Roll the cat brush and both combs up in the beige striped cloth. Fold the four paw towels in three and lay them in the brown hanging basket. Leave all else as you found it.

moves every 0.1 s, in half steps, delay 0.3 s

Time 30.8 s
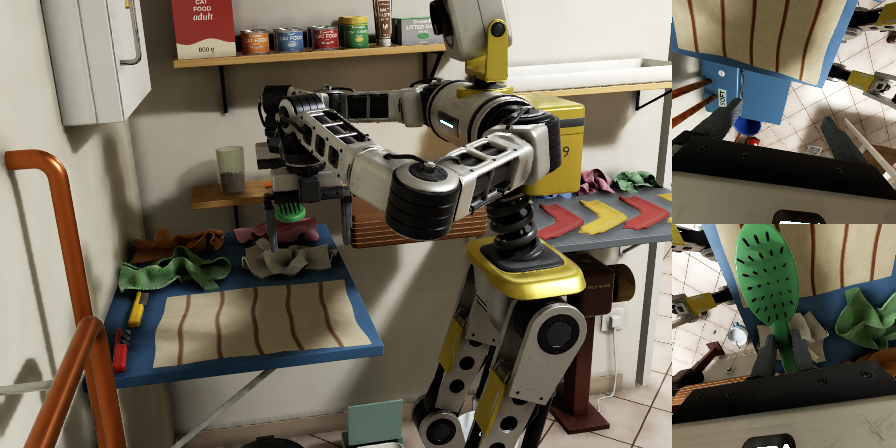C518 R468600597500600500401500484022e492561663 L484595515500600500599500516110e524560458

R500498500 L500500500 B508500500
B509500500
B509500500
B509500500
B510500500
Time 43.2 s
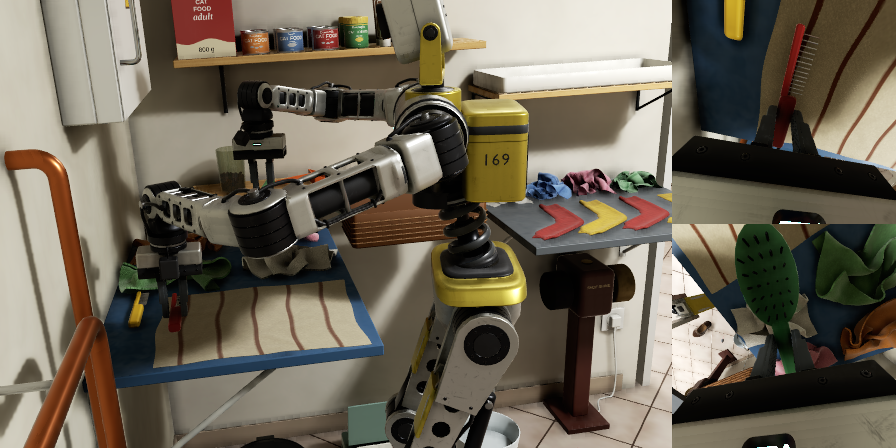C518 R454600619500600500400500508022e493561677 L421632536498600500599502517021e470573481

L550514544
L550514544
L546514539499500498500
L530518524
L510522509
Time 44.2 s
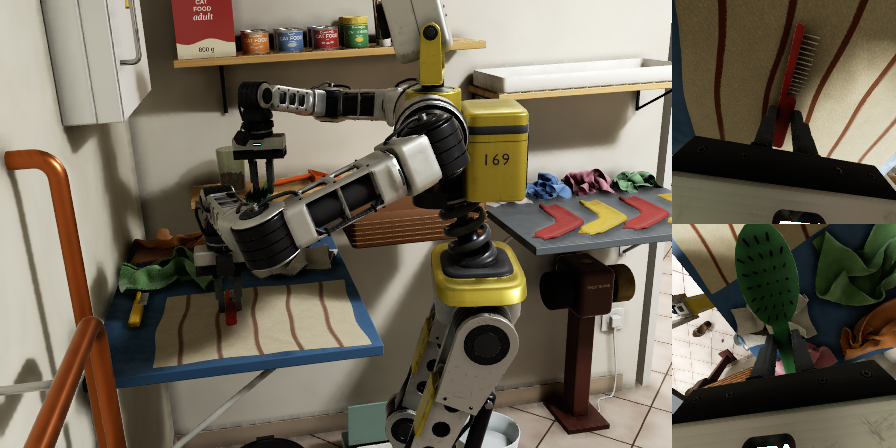C518 R454600619500600500400500508022e493561677 L441640552500600500599500516021e470579486

L500506500
hold
hold
hold
hold
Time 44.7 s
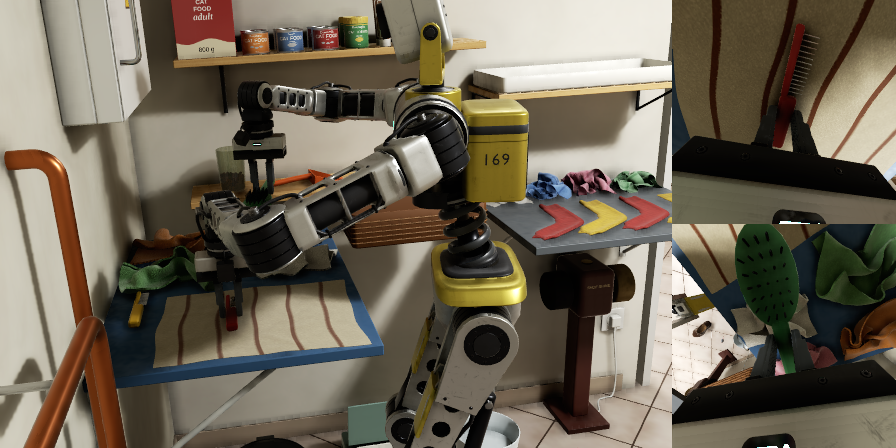C518 R454600619500600500400500508022e493561677 L441642552500600500599500516021e470581486

hold
L500500500500500500510
hold
L500502500500500500505
hold
L498488501500500500503
L496466500
L495450498500500500503
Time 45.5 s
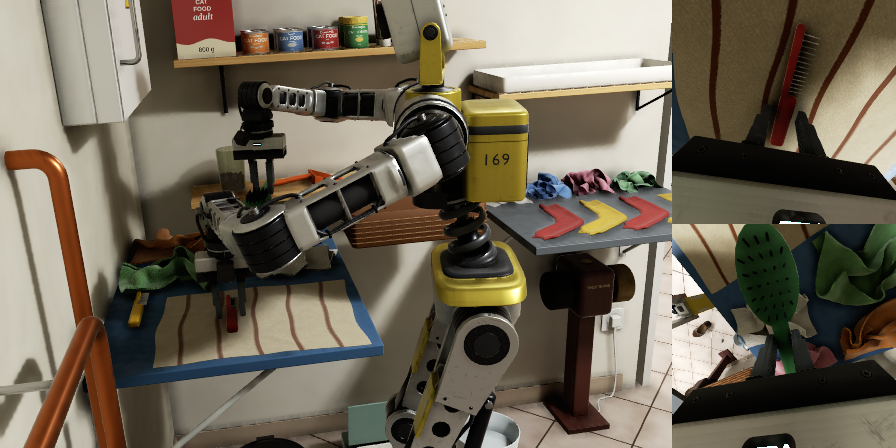C518 R454600619500600500400500508022e493561677 L441642552500600500599500516034e470581486

L495448498
L496460500e494476496
L497480499
hold
hold
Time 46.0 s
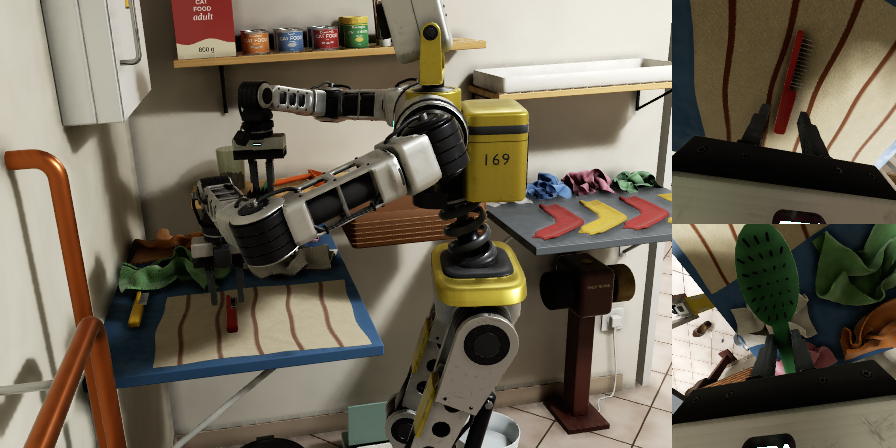C518 R454600619500600500400500508022e493561677 L440633552500600500599500516040e469577486

hold
L467500506503500503503
L433498512505500507506
L420496516506500508500
L420494516508500508503
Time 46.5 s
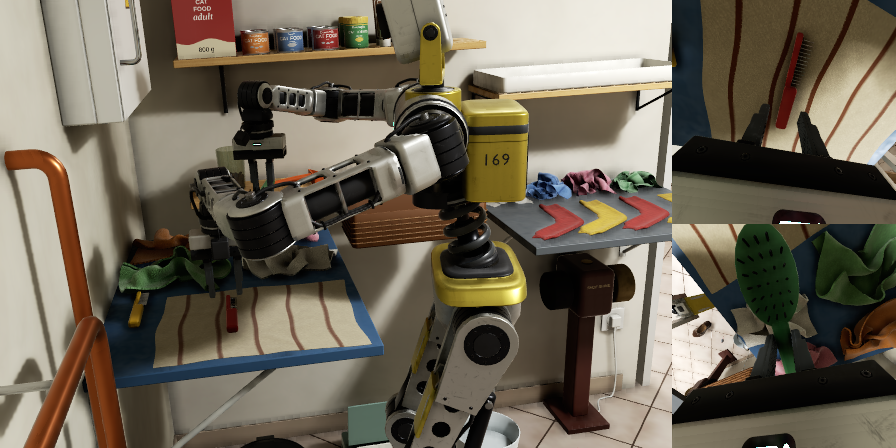C518 R454600619500600500400500508022e493561677 L439631552500600500599500516040e469575486

L419494514509500509500
L421496513507500510504
L421496515506502508500
L421496515506502508503
L421496513506500508500
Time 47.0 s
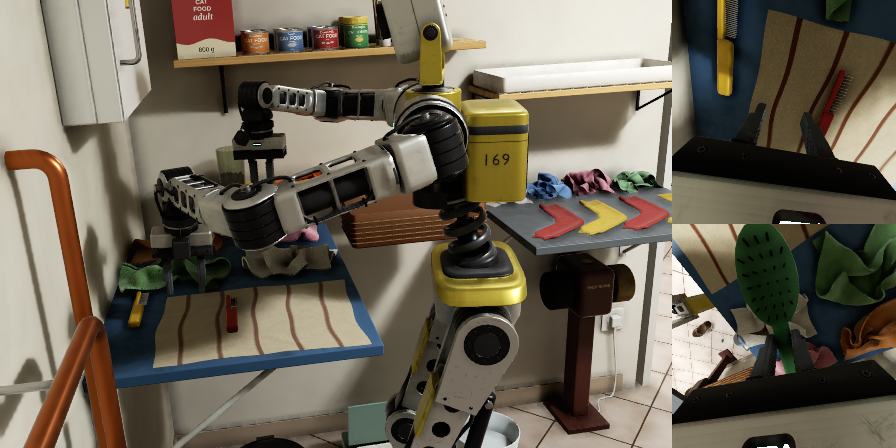C518 R454600619500600500400500508022e493561677 L416630556493599507599506516053e465574496

L425494513506500508500
L454496509505500507500
L485498505
L498500501
hold
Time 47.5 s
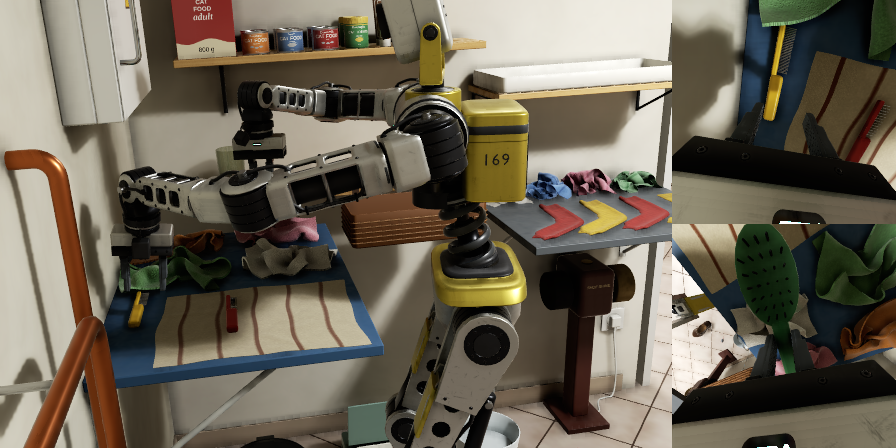C518 R454600619500600500400500508022e493561677 L397629559487598512598511516056e463572510

L498504501
L491516500504500500500
L486532502509500500500
L481540502512502501500
L482538504512502501500
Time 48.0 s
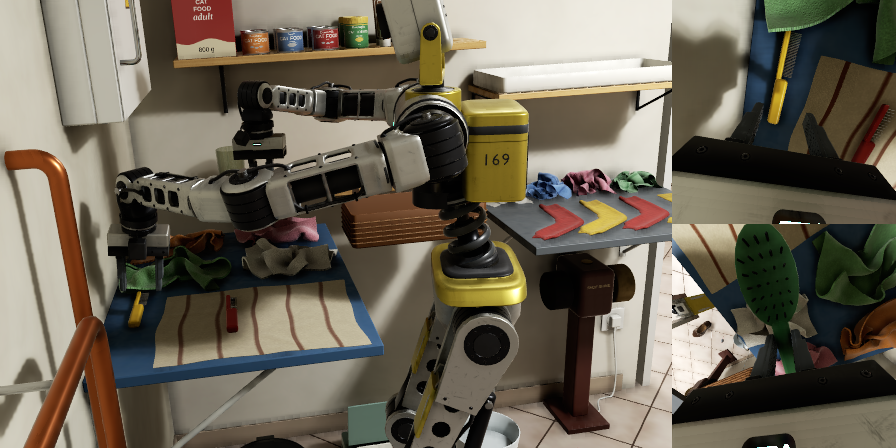C518 R454600619500600500400500508022e493561677 L397629560486598513598512516056e463572510

L488530503
L496526502
L500522500
L499520498
L499516498
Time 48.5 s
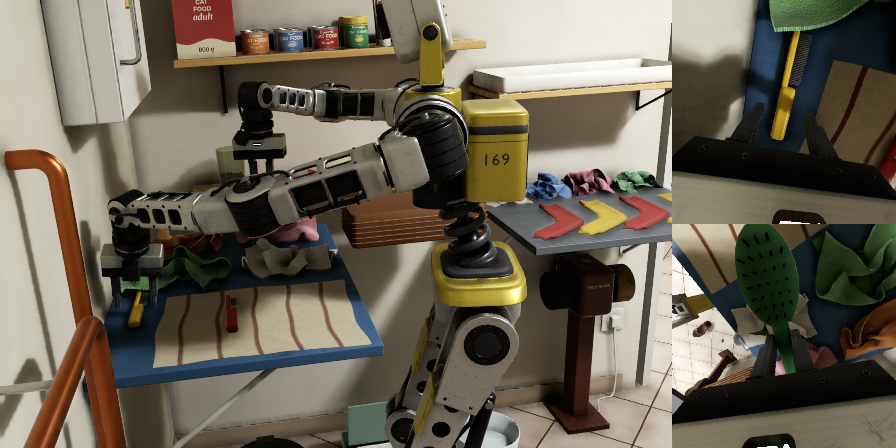C518 R454600619500600500400500508022e493561677 L393639560486597521598511516056e464576515

L500510500
L500506500
L500506500
hold
hold
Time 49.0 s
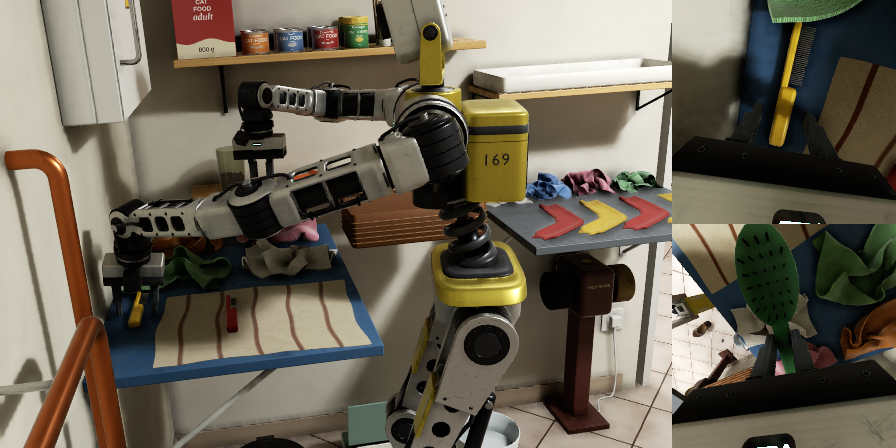C518 R454600619500600500400500508022e493561677 L393643560486597520598511516056e464578517

L500500500501500502489
hold
hold
hold
L501500502500500500490
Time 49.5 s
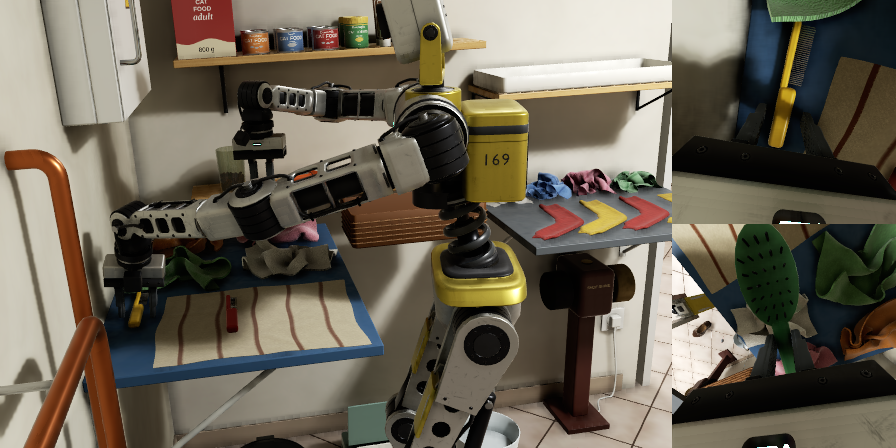C518 R454600619500600500400500508022e493561677 L393643560485597521598512516045e464578516

hold
hold
L500500500500500500488
hold
L500500500500500500490
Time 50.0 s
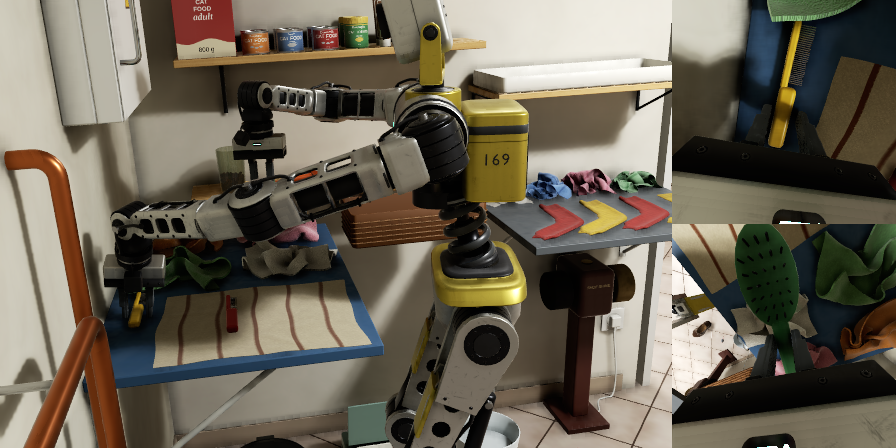C518 R454600619500600500400500508022e493561677 L393643560485597521598512516035e464578516

L500500500500500500490
L500500500500500500490
L500500500500500500490
L500500500500500500490
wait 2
L507486495
L513472490e494488457
L516464486
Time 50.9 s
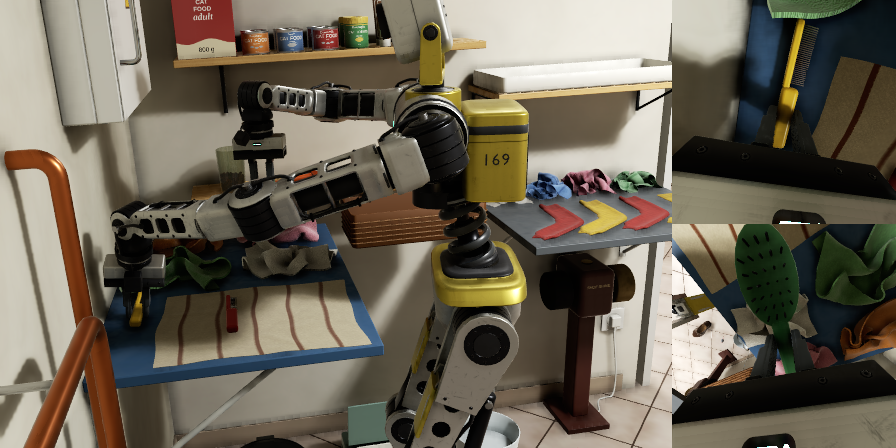C518 R454600619500600500400500508022e493561677 L393643560485597521598512516021e464578516

L520466487501500497500
L546472486501500493500
L574474485500500491500
L589476485502500490500
L592478486501500488500
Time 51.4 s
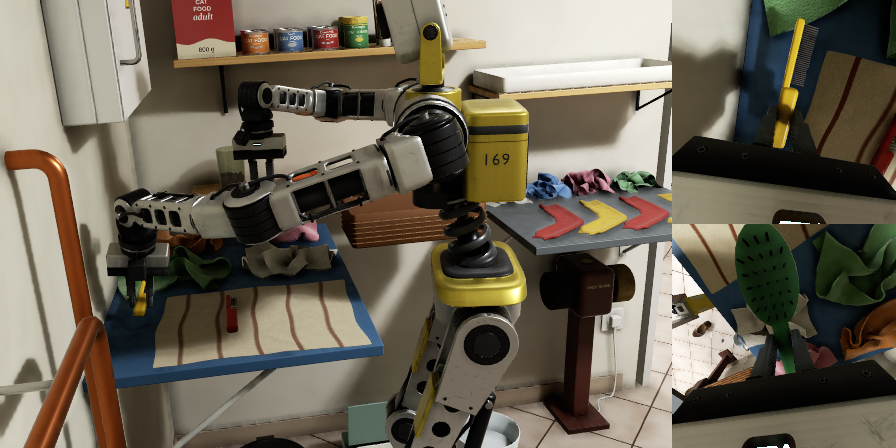C518 R454600619500600500400500508022e493561677 L397636557486597521598511516021e464576506

L592478486501502487500
L588480485501502488500e520496445
L578494488501500493500e520498452
L568508490
L560516491501500497500
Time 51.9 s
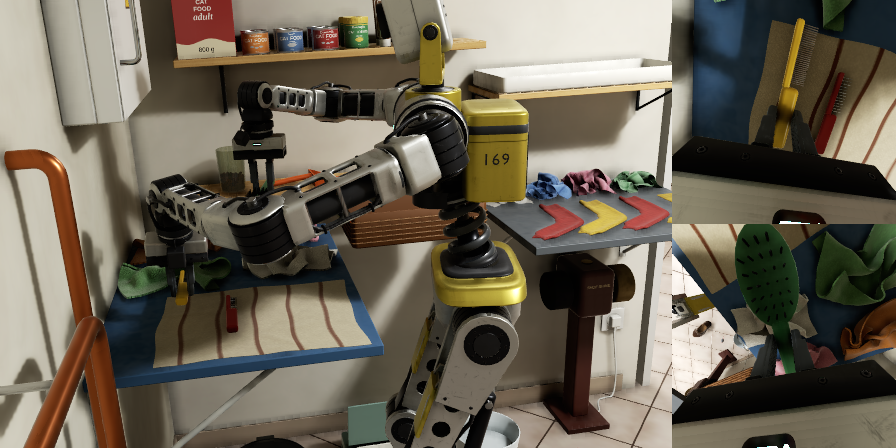C518 R454600619500600500400500508022e493561677 L421630553495597522599502515021e469577487

L558516492
L560516491
L560516491
L560516491
L553516492
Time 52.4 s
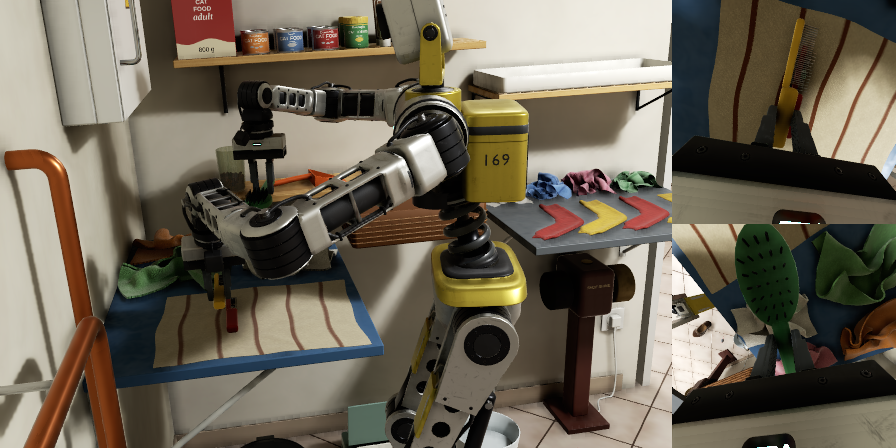C518 R454600619500600500400500508022e493561677 L440632550497597522599500516021e476579474

L533520496
L513524499
L502528499
L498526501
L500518500
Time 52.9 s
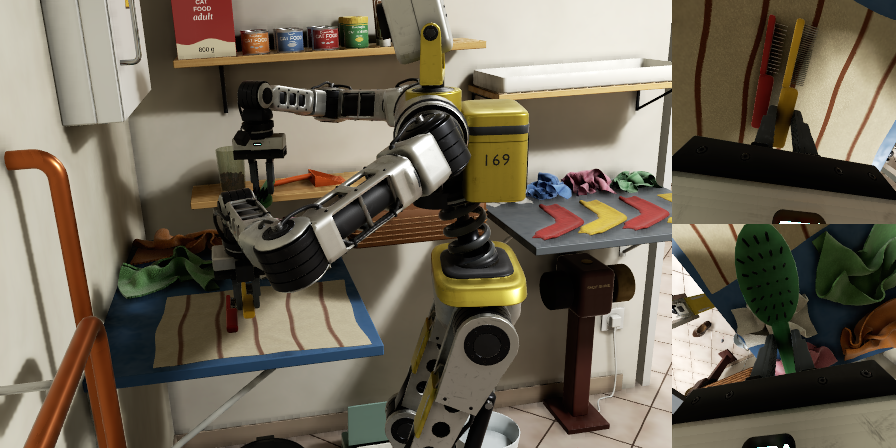C518 R454600619500600500400500508022e493561677 L451637549497597522599499516021e480581470

L500510500
L499508498
L500506500
hold
hold
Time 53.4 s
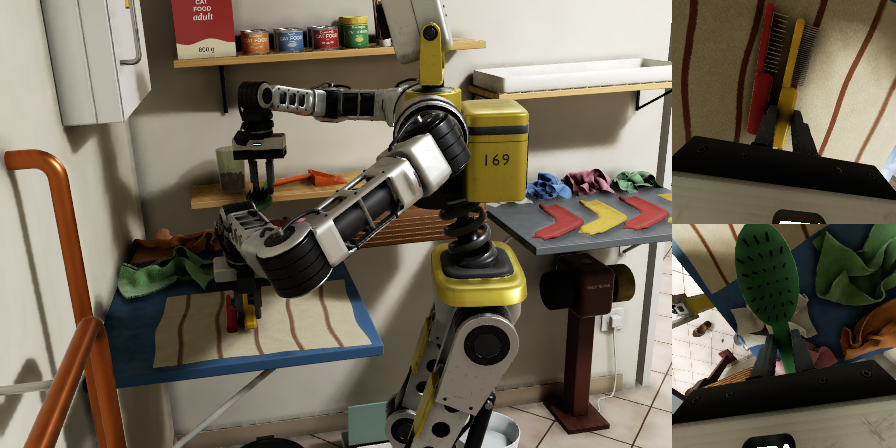C518 R454600619500600500400500508022e493561677 L451642549497597523599499516021e481584470

L500500500
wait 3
L500500500500500500507
hold
L502500499500500500510
L503500501500500500507
L502498499
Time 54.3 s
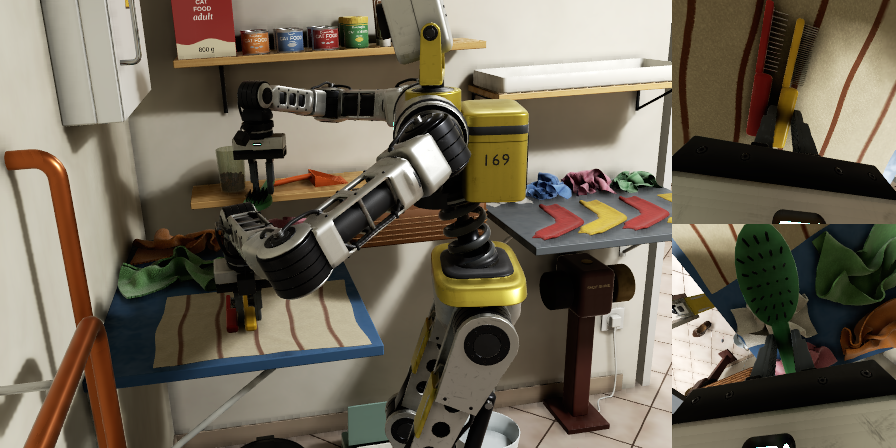C518 R454600619500600500400500508022e493561677 L451643549497597522599499516021e481584470

L501488497
L500474496
L502468495
L502470495
L501470493
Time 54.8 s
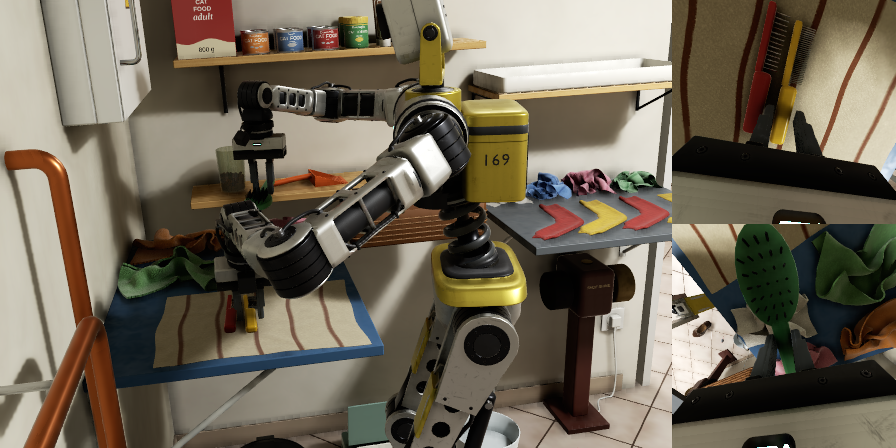C518 R454600619500600500400500508022e493561677 L451641548497597522599499516028e481583470

L499470494
hold
L500496500
L500500500
hold
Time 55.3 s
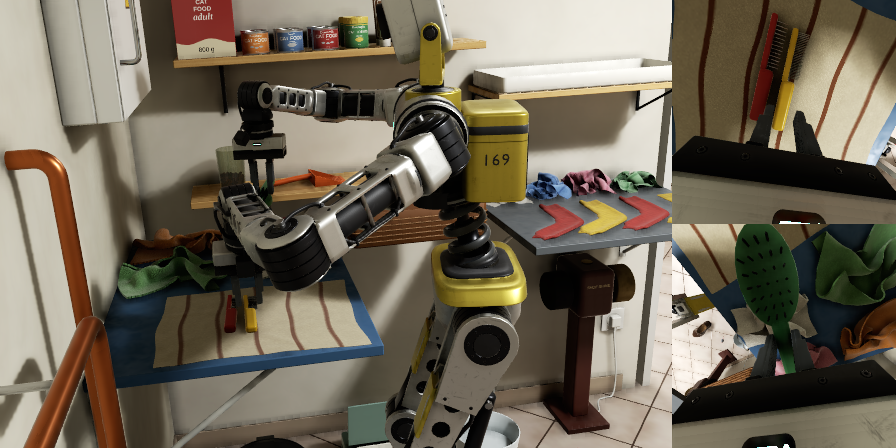C518 R454600619500600500400500508022e493561677 L451633547497597523599500516028e481580468

R500502496 L498496495498500501504
R493516475500494500500 L484484470491500500500
R488532453500488500500 L470470441484500498505e498464486
R486538443500488500500 L462462425481500495500
R487538440498488501500 L463462422481500495504
R485538441498486501500 L462460425481500497500
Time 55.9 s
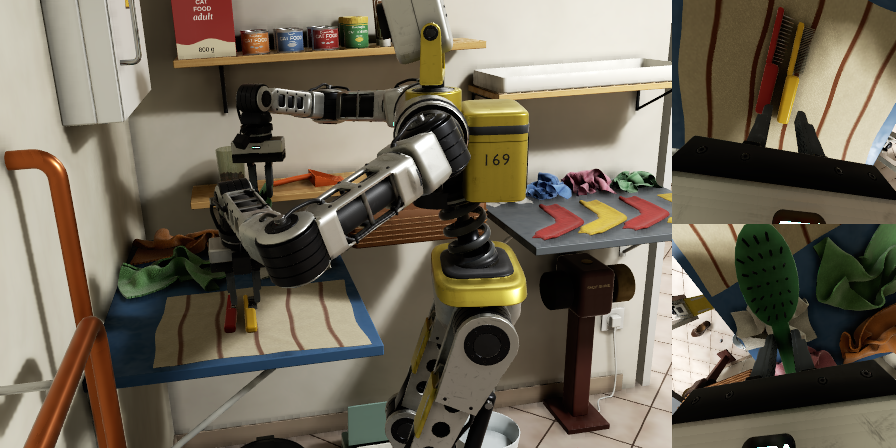C518 R453602615500600500400500505022e491561676 L449630543497598518599500516036e481578467

R487538440500486500500 L464464428481500497500
R489532439 L470476448487500499500
R492530438499494503500 L477490468
R494528437 L480496478
R494528437500496500500 L480496478500500500503
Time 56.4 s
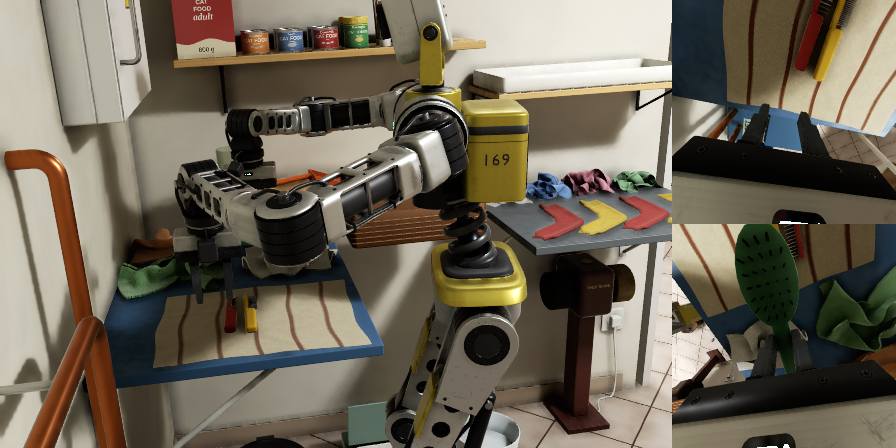C518 R449613599501600500400501493022e482567664 L439620523500600501599500516040e481569463

R492528438500496500500 L480496478
R492528438500496500500 L480496478
R494528437498496501500 L480496478
R494528437498496501500e486506443 L480496478
R492528438500496500500 L480496478
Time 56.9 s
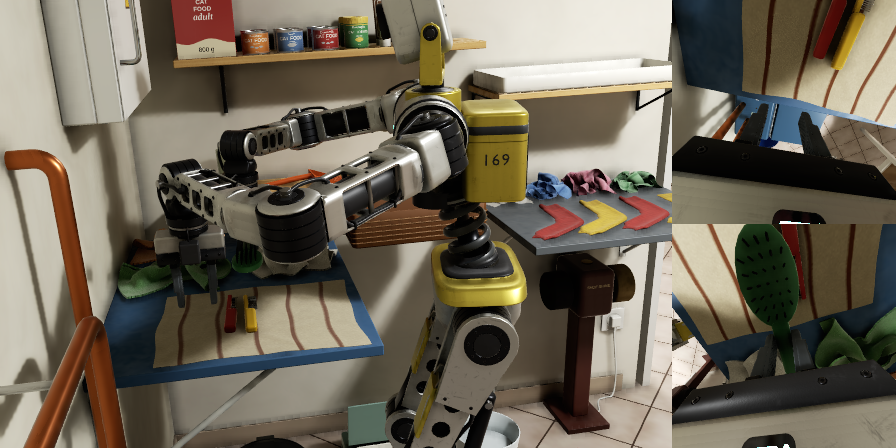C518 R447621582500600500401500490022e476571649 L434619516500600500599500516043e482568462

R492526438500496500500 L480496478
R494528437498496501500 L480496478
R494526441498496501500 L481496478
R497516464 L490498487
R499504487 L496500495
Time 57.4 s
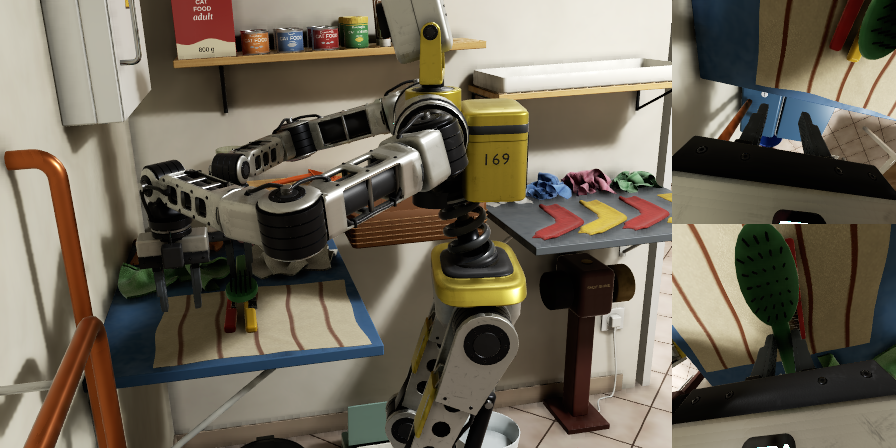C518 R445629563500600500401500486022e472574630 L428618510500600500599500516043e482567462

hold
hold
R500512496
R500526491
R502534490
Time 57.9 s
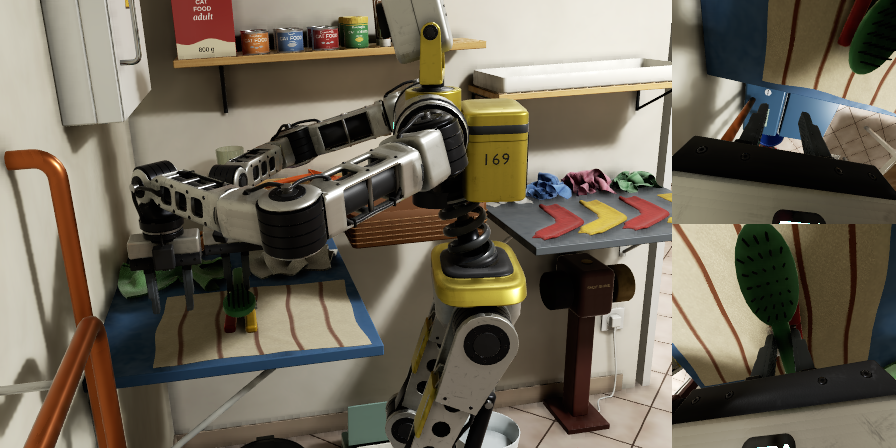C518 R445631559500600500401500485022e472575625 L426618508500600500599500516043e482567462

R502532490
R501522493
R501512497
R500508500
R500508500
